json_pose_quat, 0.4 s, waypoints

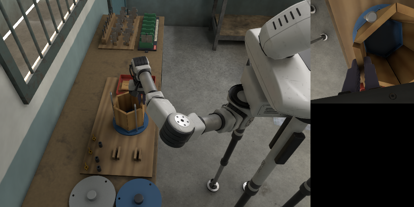R 653 -146 988, 0 0 -100, 100 -3 0, 9. Camera 585 653 1829, 0 -68 -73, -100 -2 1
{"arm": {"position": [0.653, -0.146, 0.988], "rotation": [0.001, -0.719, -0.695, 0.002], "gripper": 0.009}}

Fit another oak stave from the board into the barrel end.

{"arm": {"position": [0.653, -0.146, 0.969], "rotation": [0.000, -0.719, -0.695, 0.001], "gripper": 0.000}}
